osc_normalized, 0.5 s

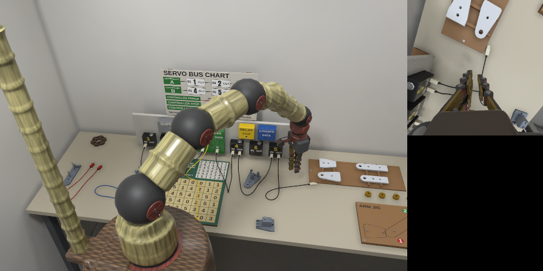R 701 -370 90, 2 -2 -100, -84 -55 0, 13. Base. Camera -543 -373 1264, 74 24 -63, 27 -96 -5

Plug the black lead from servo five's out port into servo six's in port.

[-0.061, -0.243, -0.182, 0.040, 0.018, -0.313, 0.80, 0.000, 0.000, 0.000]
